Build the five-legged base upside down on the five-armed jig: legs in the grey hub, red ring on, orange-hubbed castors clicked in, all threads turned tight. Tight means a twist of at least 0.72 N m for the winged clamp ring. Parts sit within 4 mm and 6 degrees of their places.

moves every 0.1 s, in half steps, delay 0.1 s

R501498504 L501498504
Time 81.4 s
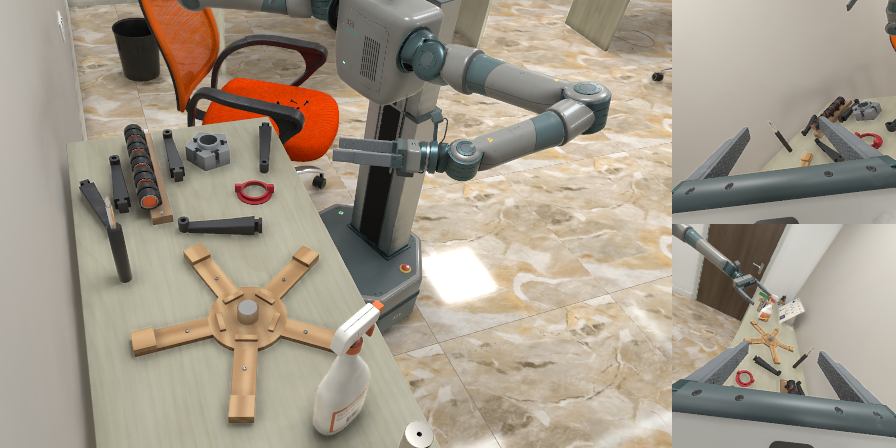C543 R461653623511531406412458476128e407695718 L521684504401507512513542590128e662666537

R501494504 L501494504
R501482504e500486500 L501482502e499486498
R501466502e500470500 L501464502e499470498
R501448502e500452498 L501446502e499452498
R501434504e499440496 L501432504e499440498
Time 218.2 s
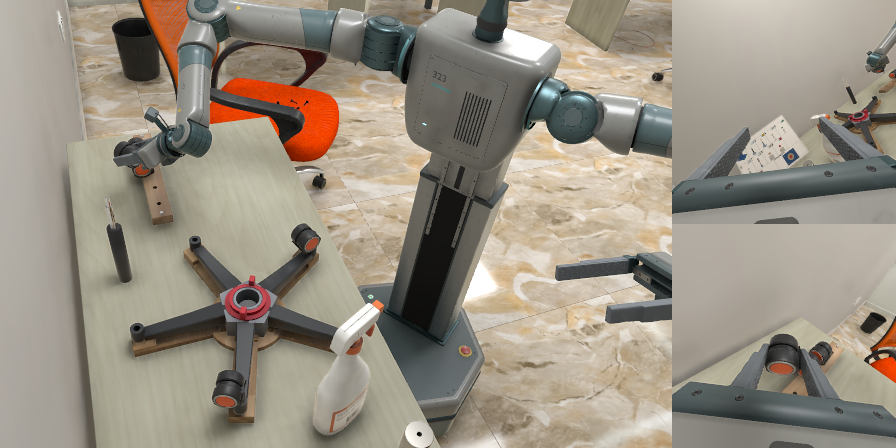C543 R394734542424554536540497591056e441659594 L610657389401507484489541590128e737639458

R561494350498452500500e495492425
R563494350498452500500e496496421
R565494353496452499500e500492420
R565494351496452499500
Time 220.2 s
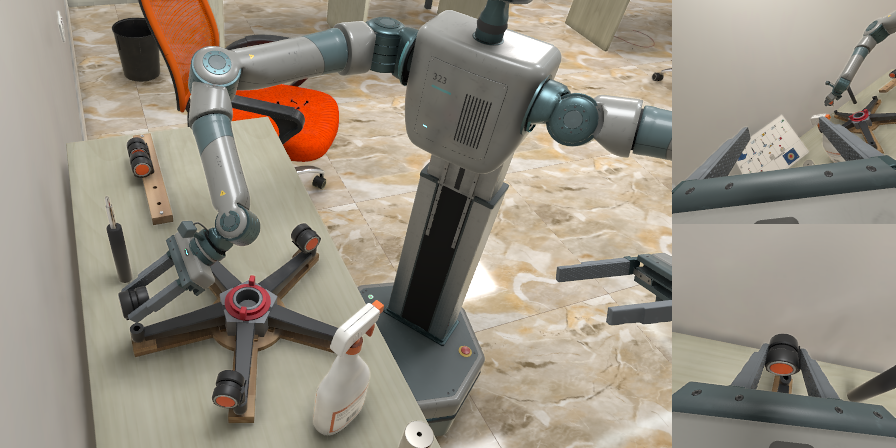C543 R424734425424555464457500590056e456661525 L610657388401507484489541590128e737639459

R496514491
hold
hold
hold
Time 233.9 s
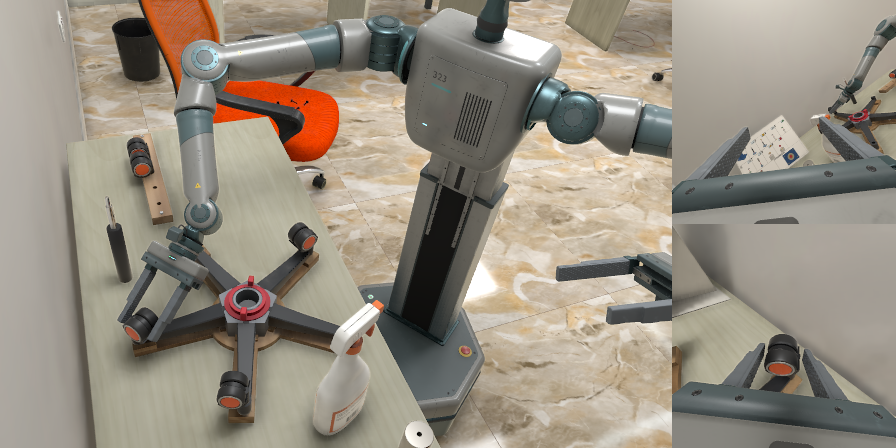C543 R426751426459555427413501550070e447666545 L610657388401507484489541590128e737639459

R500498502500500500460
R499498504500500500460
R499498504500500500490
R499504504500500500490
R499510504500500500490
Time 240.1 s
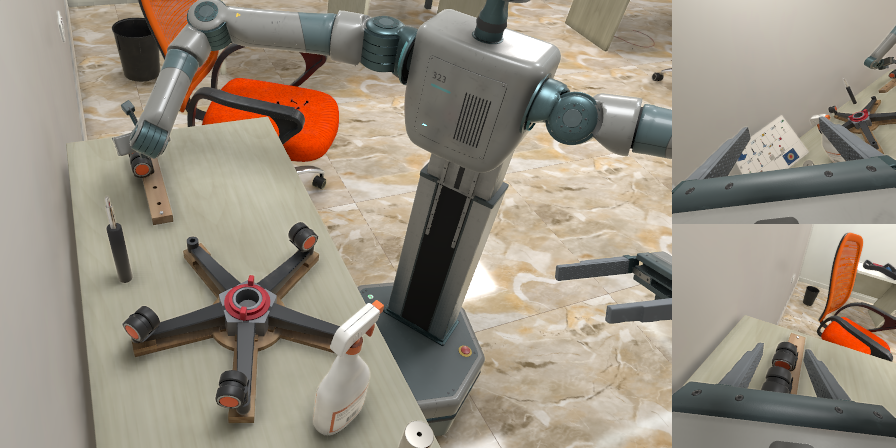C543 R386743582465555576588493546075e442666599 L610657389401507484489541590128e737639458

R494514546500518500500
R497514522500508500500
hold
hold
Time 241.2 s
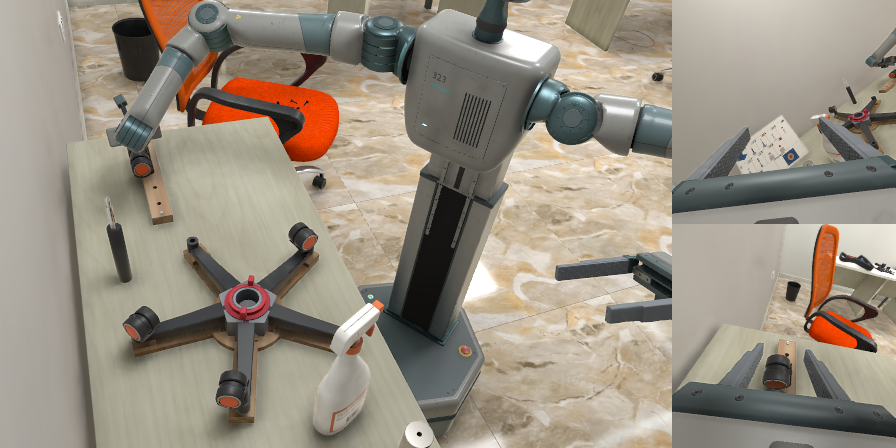C543 R385746589473555579593493536075e442667599 L610657389401507484489541590128e737639458

hold
hold
R502512500
R502526499
R502544499
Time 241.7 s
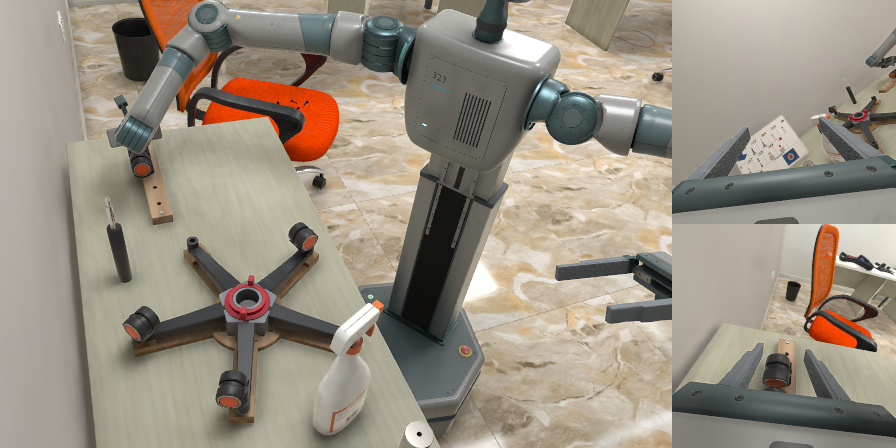C543 R385747589473555579593493536075e442668598 L610657389401507484489541590128e737639458

R502556500e496522464
R500560500
R502556500
R501546502
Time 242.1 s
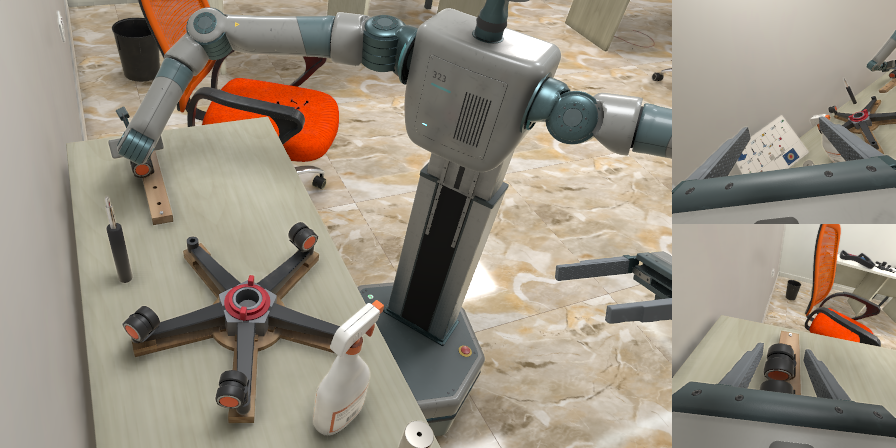C543 R385755589473554580593493536075e442670595 L610657389401507484489541590128e737639458

R501534502
hold
R501508502
hold
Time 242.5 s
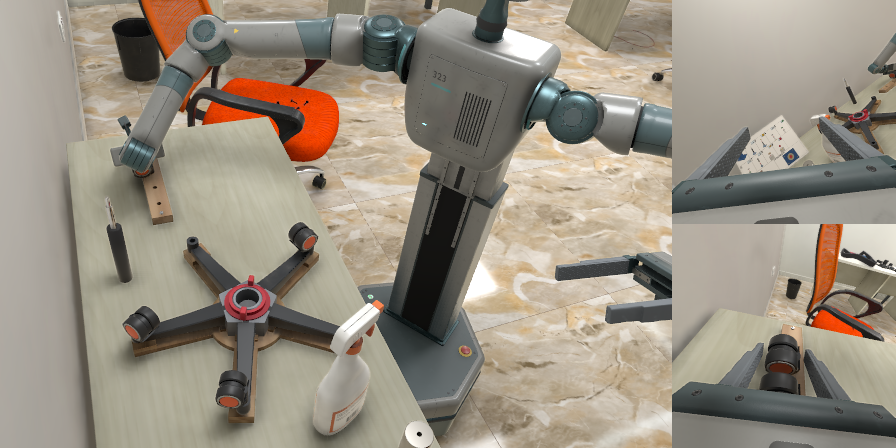C543 R385761589473554580593493536075e442673592 L610657389401507484489541590128e737639458

R502500500500500500460
R502498500500500500460
R502498500500500500460
R502498500500500500490
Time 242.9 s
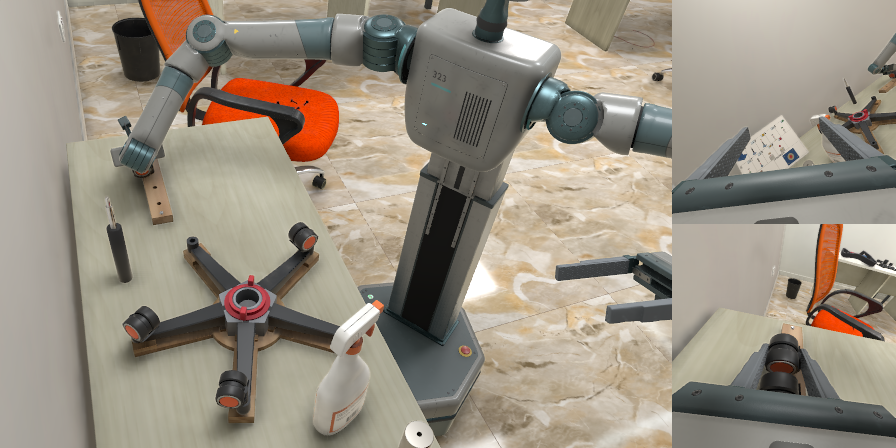C543 R385761589473554580593493536056e442673592 L610657389401507484489541590128e737639458

R501494502500500500490
R501478502500500500490
R502452500500498500500
R501416494500490502500
R506388481500480502500
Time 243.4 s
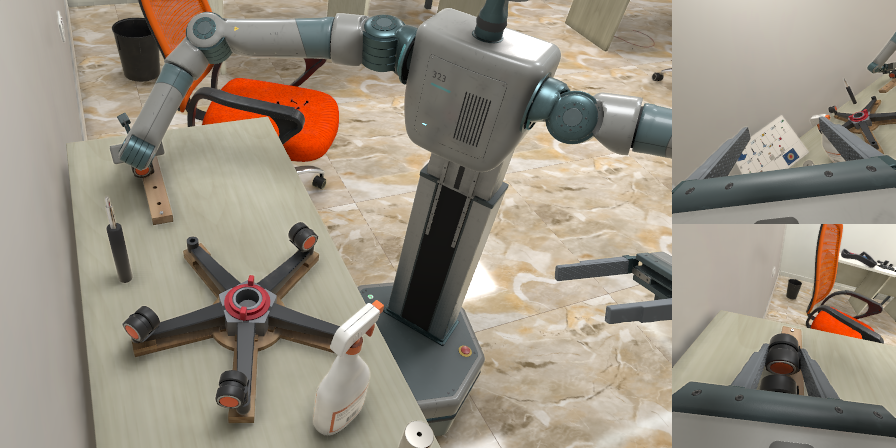C543 R385755589472554579592493538056e442670595 L610657389401507484489541590128e737639458

R515382452500470502500
R529396420500462502500
R540428390500460502500e496470489
R548456372500458502500e492482461
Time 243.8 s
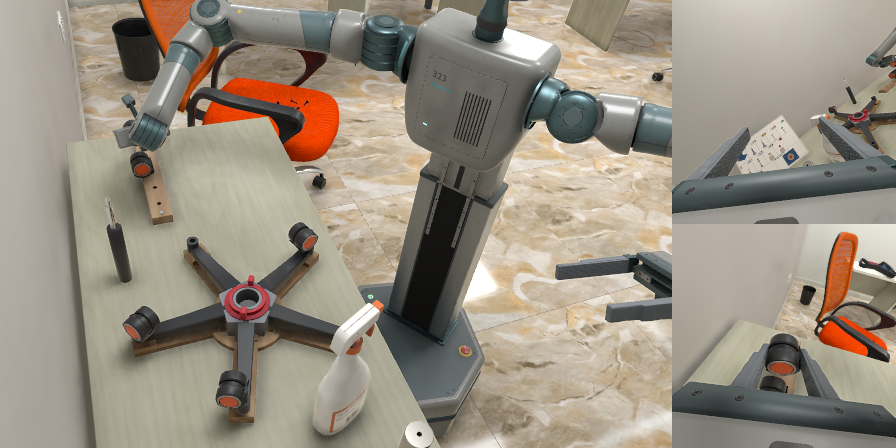C543 R389739578457555572584494554056e442664602 L610657389401507484489542590128e737639458

R554480363500458502500e490488438
R559490360500458502500
R563496359498458501500
R565496359498458501500
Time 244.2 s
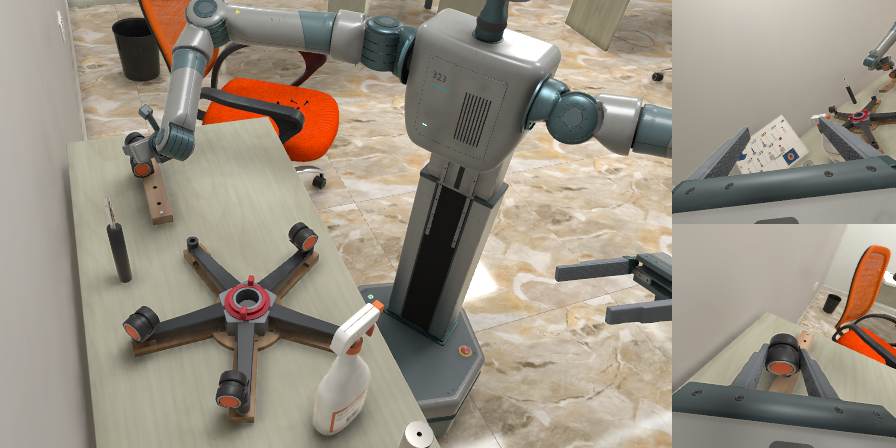C543 R397736556441554560569495572056e441662592 L610657388401507484489541590128e737639458

R567498360498458501500
R569500360498458501500e497502413
R571500360496458501500e501498408
R577500364496458501500
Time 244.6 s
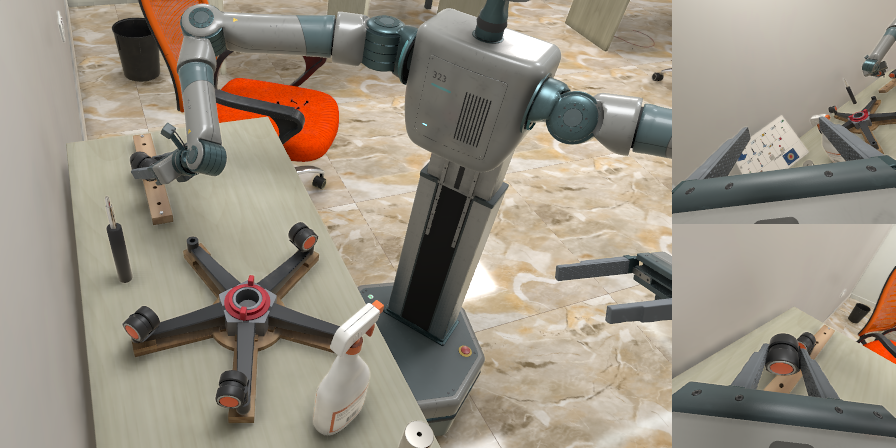C543 R408736533429554544551497586056e440663579 L610657389401507484489541590128e737639458

R580496367496458501500
R587496370498458501500
R592492376498456500500
R597490383498458500500e517500408
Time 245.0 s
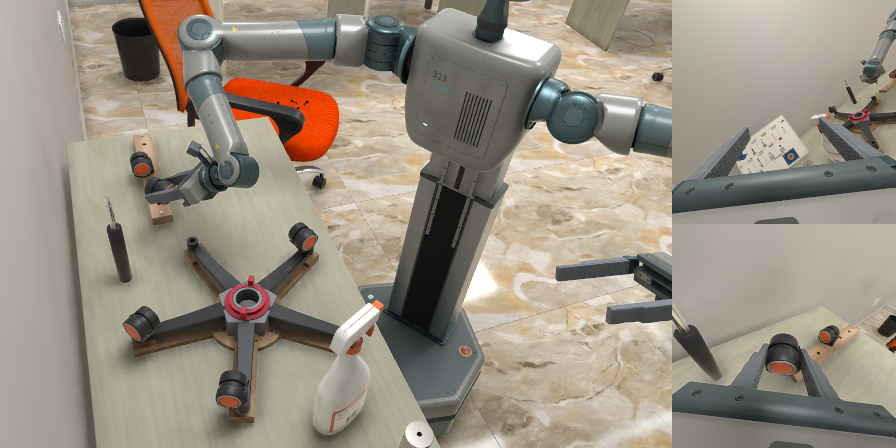C543 R421736512420554526530499595056e442663564 L610657388401507484489541590128e737639458

R596488397496462499500e517494416
R587490415496466499500
R563500443498476500500
R538510468
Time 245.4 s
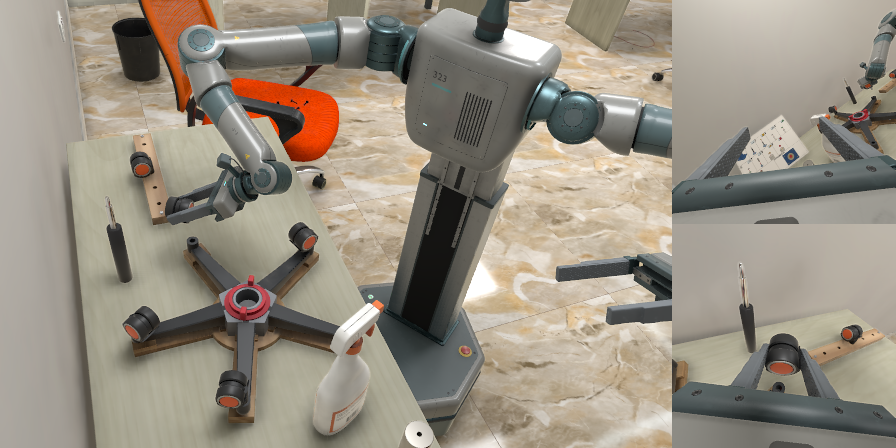C543 R435735497417555509511500599056e444662553 L610657388401507484489541590128e737639459

R517514488500494500500
hold
hold
hold
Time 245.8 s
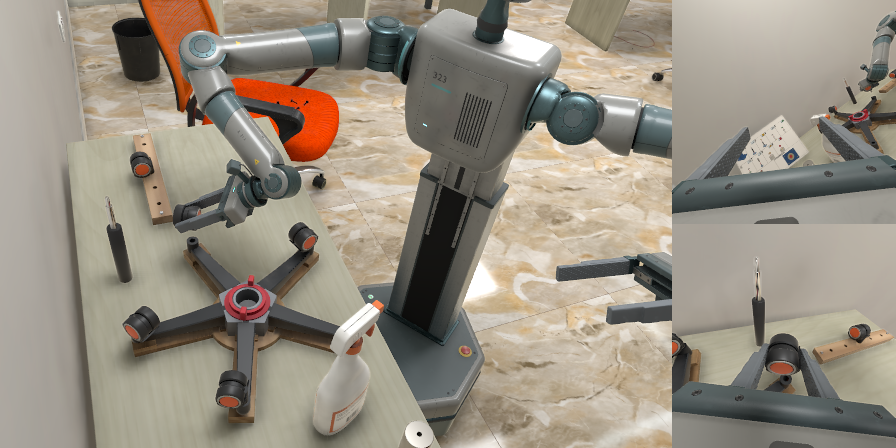C543 R437736495417555507508500600056e445664551 L610657388401507484489541590128e737639459

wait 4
R497500503
hold
hold
R499498504
hold
hold
R500508502
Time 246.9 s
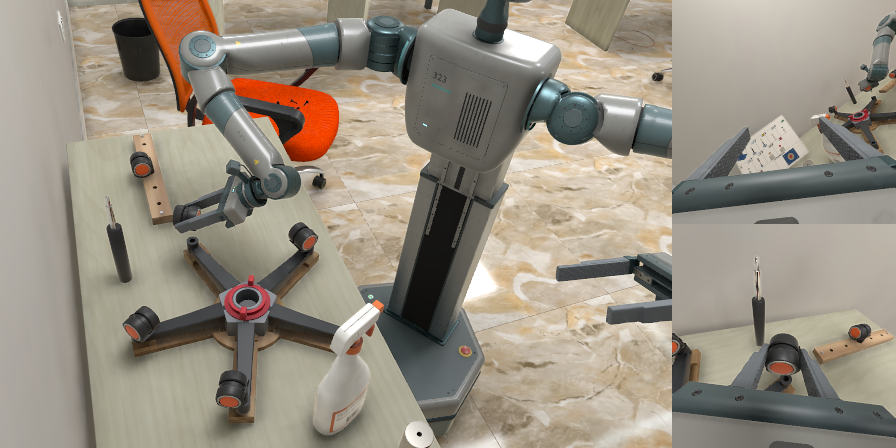C543 R437737495417555507508500600056e445664551 L610657388401507484489541590128e737639459

R500518502500500502500
R500532502
R498538501
R500544502498498501500
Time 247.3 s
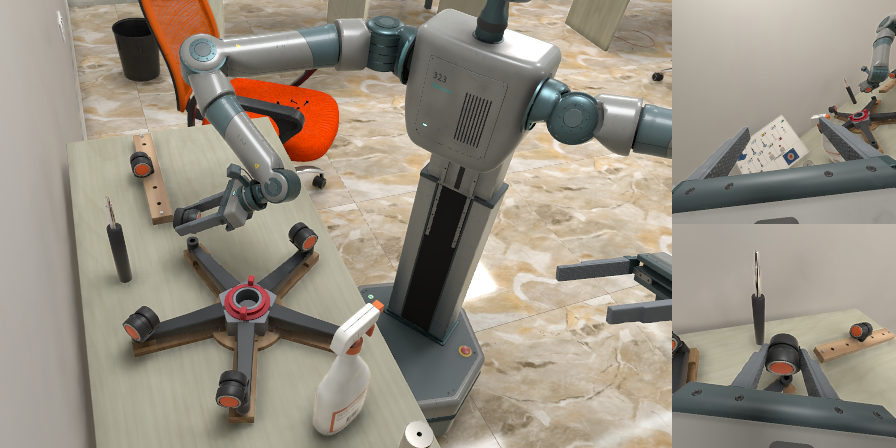C543 R437740495416554507508500600056e445666550 L610657388401507484489541590128e737639459

R500546502
R500546502
R500546502
R499546504
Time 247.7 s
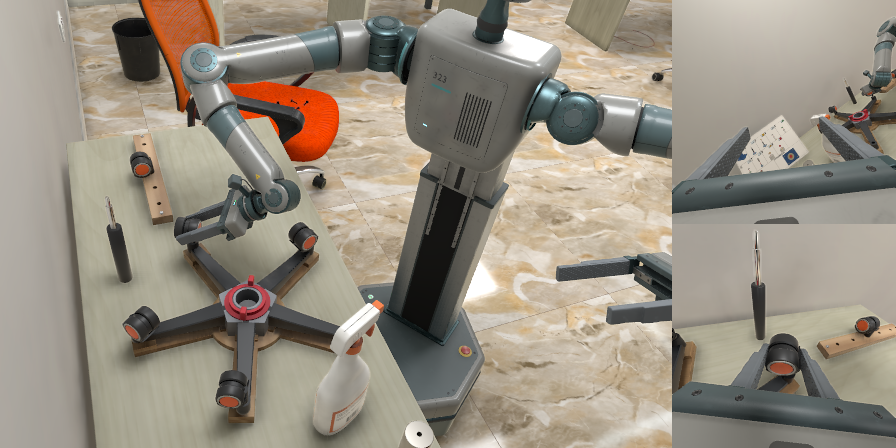C543 R437748495416554506507501600056e446671548 L610657388401507484489541590128e737639459

R499548504
R499544504
R499544504
R499548506
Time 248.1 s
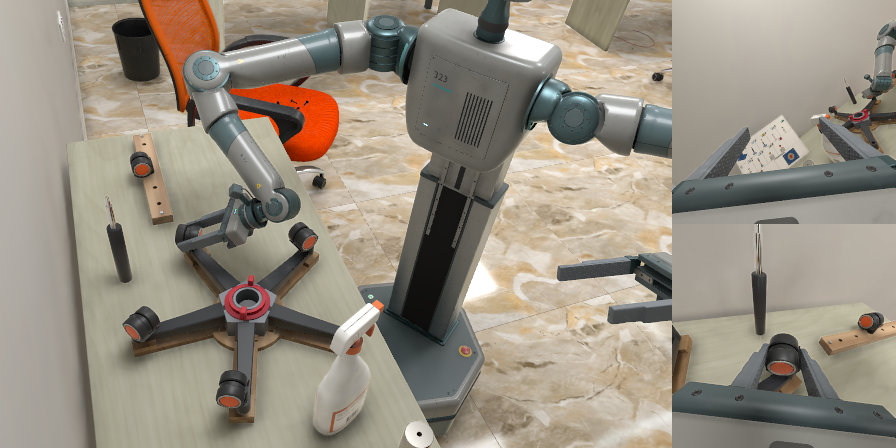C543 R437752495415552507508500600056e447674547 L611657389401507484489541590128e737639458

R499552506
hold
R500546508
R502524509e496494509
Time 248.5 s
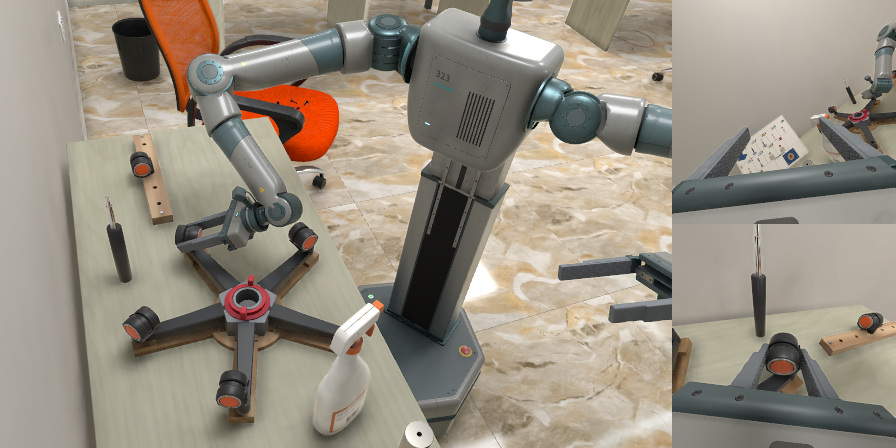C543 R437752494413549507508501600056e448676546 L611657389401507484489542590128e736639458

R504502511
R504494511
R504488511
hold
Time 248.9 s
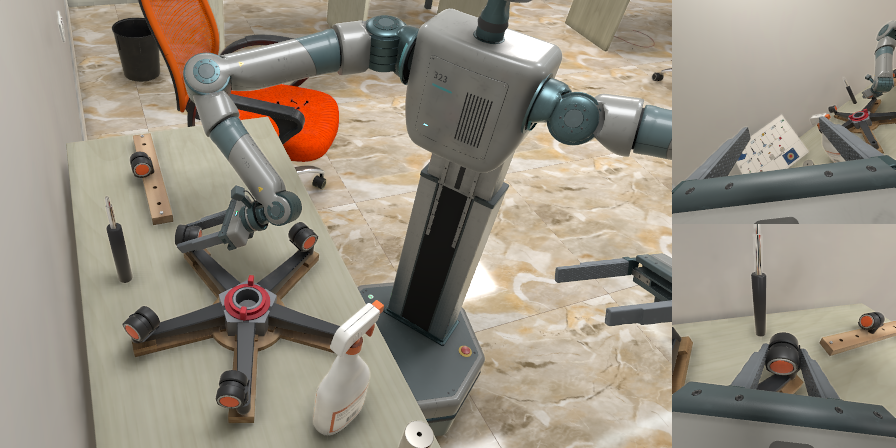C543 R437752494415552506508501600056e447674546 L610657388401507484489541590128e737639458

hold
R502488509499500496500
hold
hold
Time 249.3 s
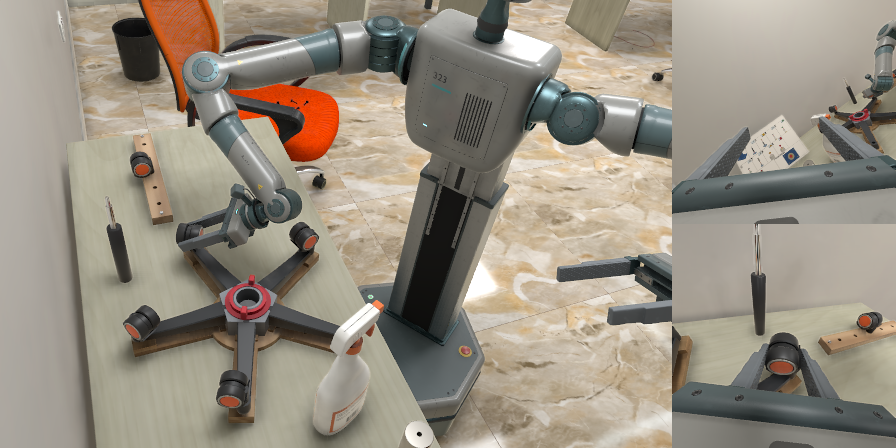C543 R438751495415552507508500600056e447673546 L610657388401507484489541590128e737638459

hold
R499494506499498496516
hold
R499492506
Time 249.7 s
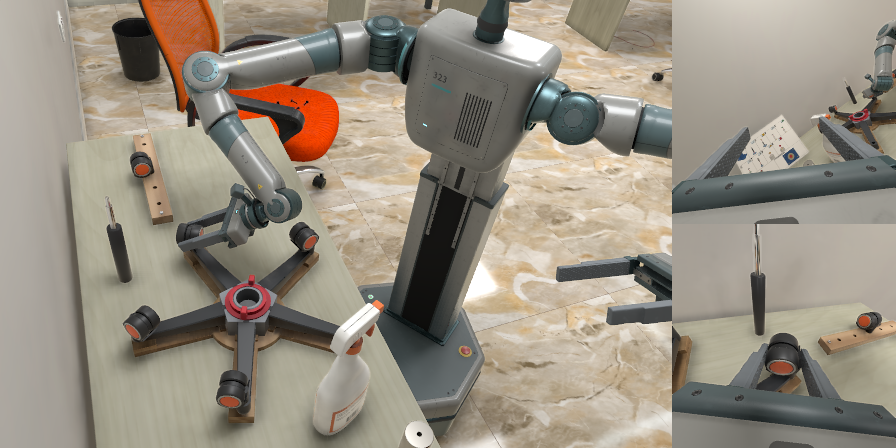C543 R437751495415552507508500600071e447673547 L610657388401507484489541590128e737638459

R499492504
R500478500
R496460501498502500500
R479450503500508500500
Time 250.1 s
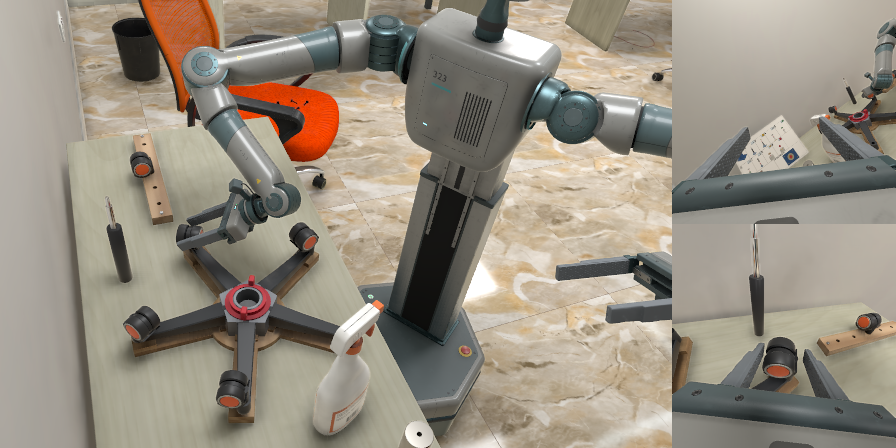C543 R437749496416554506507500600072e446672548 L610657389401507485489541590128e737639458

R456452512500518498500
R427474532501530496500
R409498557501540496500
R409514590501546496500e487500548
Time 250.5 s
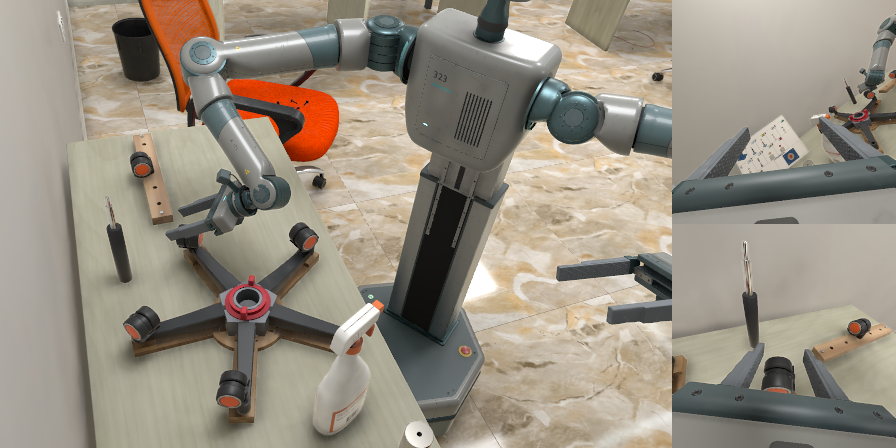C543 R428743499418555517521500598072e444667553 L610657388401507484489541590128e737639458

R422518615501548496503
R438514634501548494500
R449512642501548494500
R452510647501550494500
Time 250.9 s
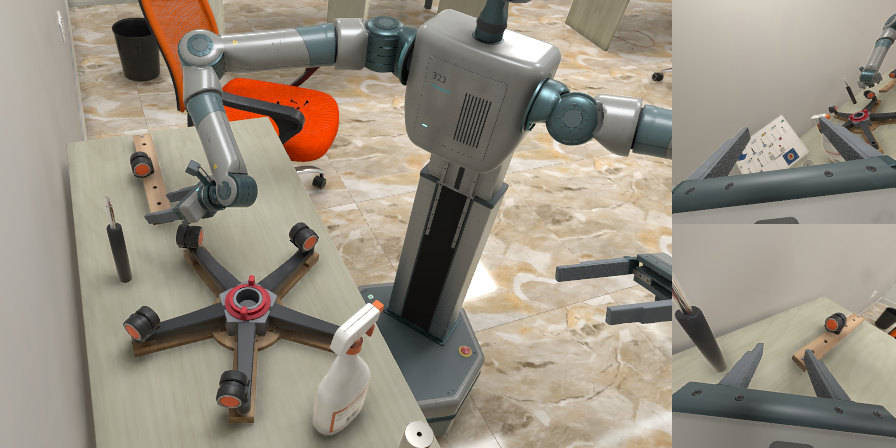C543 R417745517427557538545498589075e442668564 L610657388401507484489541590128e737639459

R454508647501550496500
R450504645501550496500
R447500640499550496500e496494579
R444496637499550494500e498492571
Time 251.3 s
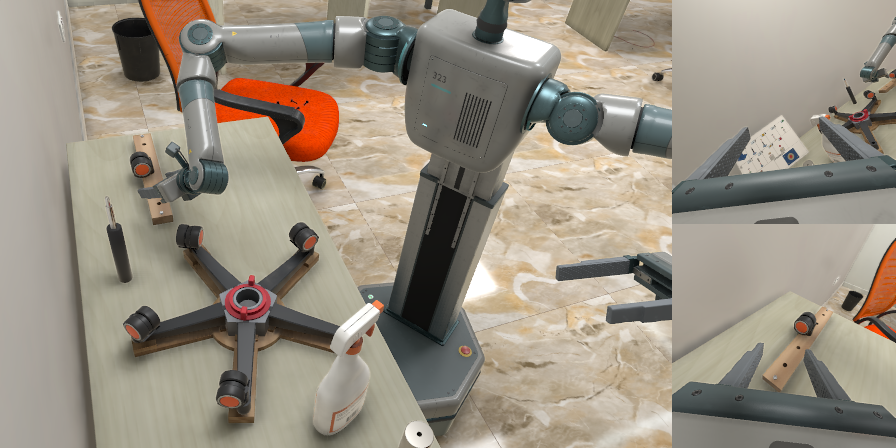C543 R409747540442558557568496574075e441668578 L610657389401507484489541590128e737639459

R440492634499550494500e500490570
R435488629499550494500e501492558
R435484622499548496500e502494552
R438484609499544498500e502494537
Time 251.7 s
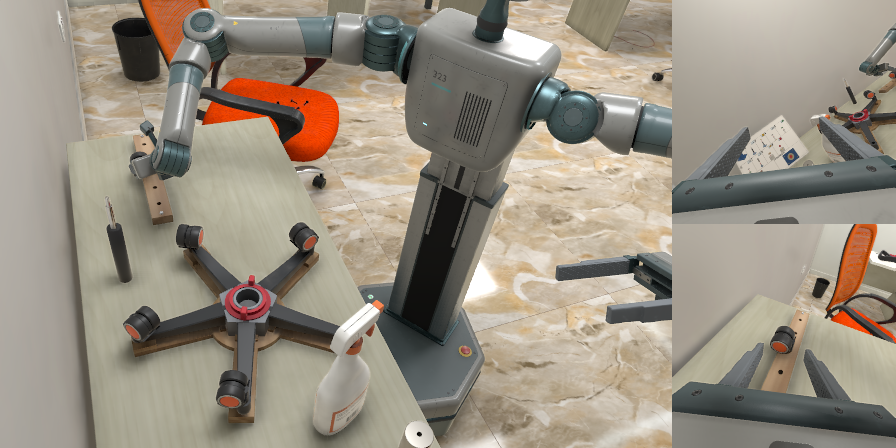C543 R400746558459560569583494555075e441667586 L610657389401507484489541590128e737639458

R448488593499536498500
R463500563499526498500
R479510538
R492512519
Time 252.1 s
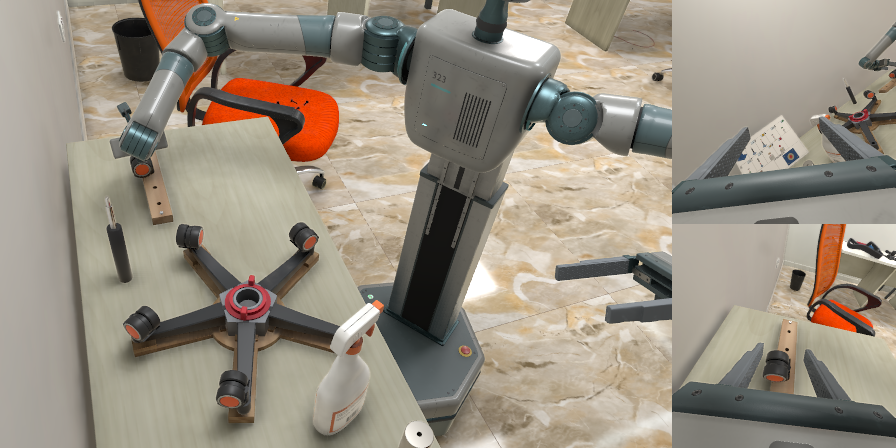C543 R392745572475562575593492537075e441666592 L610657389401507484489541590128e737639458

hold
hold
hold
hold
hold
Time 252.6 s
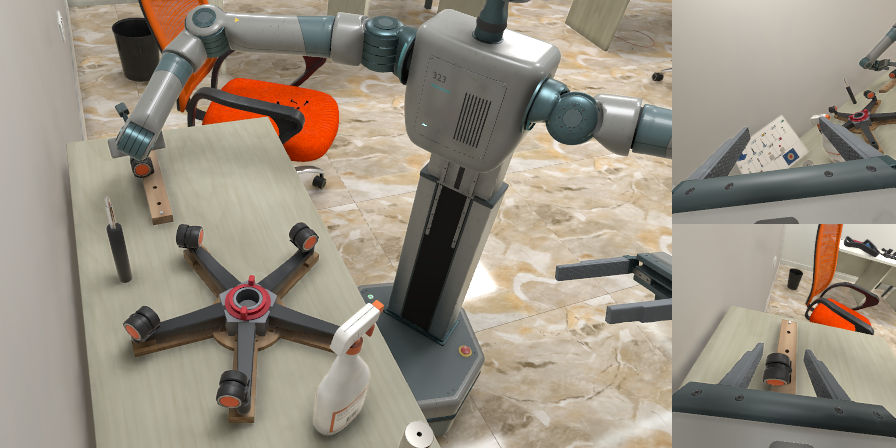C543 R392746573475562575593492537075e441667592 L610657389401507484489541590128e737639458

R502500500
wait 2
R502512499500500502500
R503526497
R503544497
R502556499
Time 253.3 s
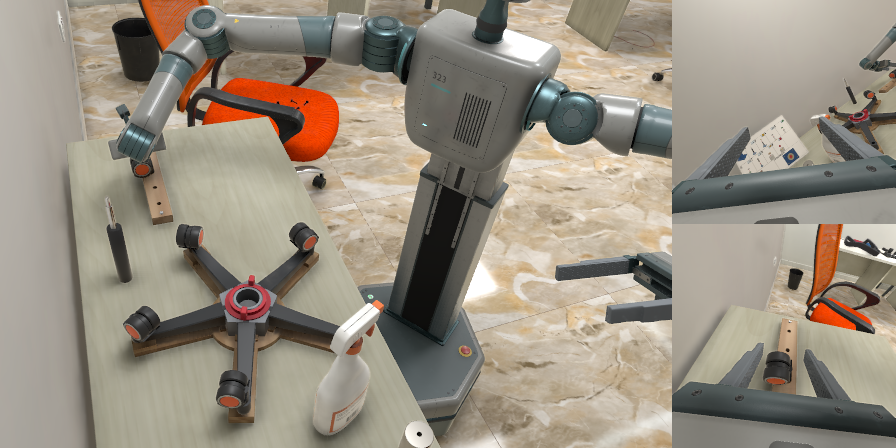C543 R392748573475561575593493537075e441669591 L610657389401507484489541590128e737639458

R502560500
R502558500
R501546502
R502532500
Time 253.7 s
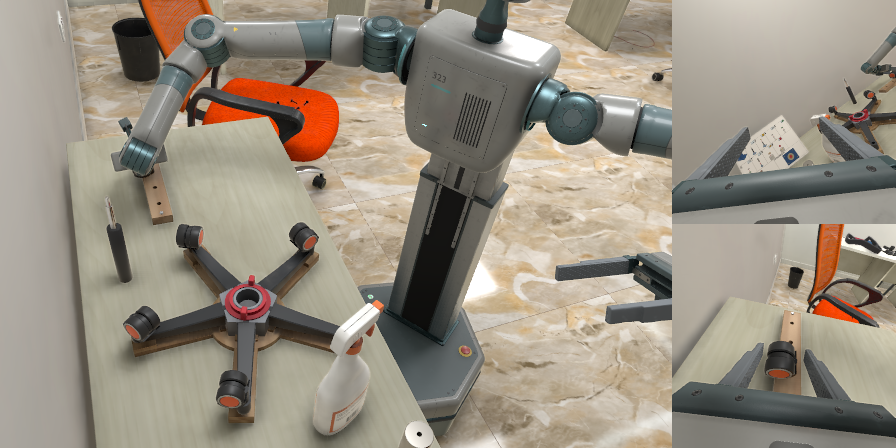C543 R392757572475561575593493536075e441672588 L610657389401507484489541590128e737639458

R502518500
hold
hold
R500500502500500500460
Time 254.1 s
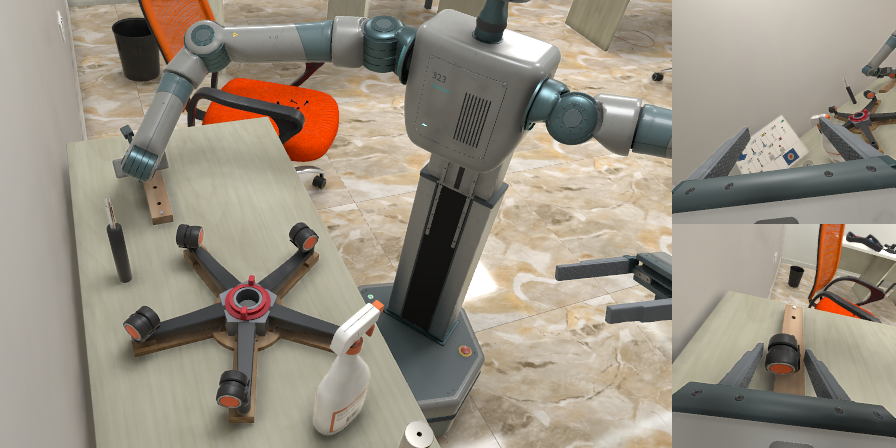C543 R392761572475561575593493537075e441674586 L610657389401507484489541590128e737639458

R500500502500500500460
R500498502500500500460
R501500502500500500490
R501496502500500500490
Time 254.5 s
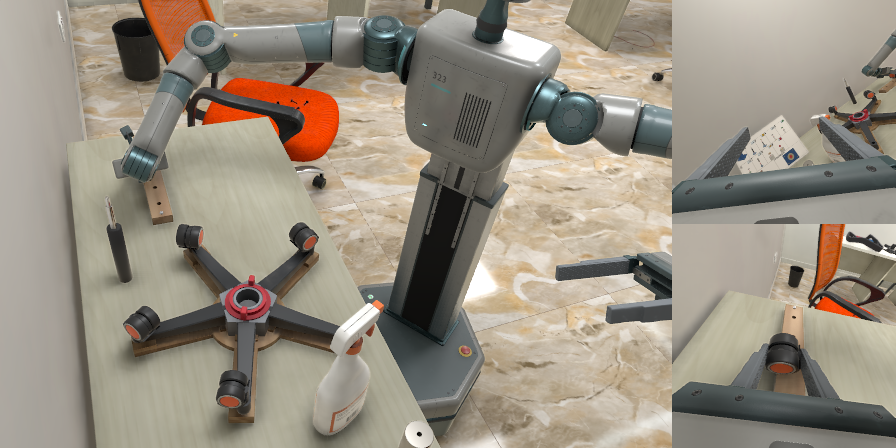C543 R392761572475561575593493537056e441674586 L610657389401507484489541590128e737639458

R501478502500500500490
R502452500498498500500
R513420489498486500500e497456530
R527400473500474502500
R553404447500460502500
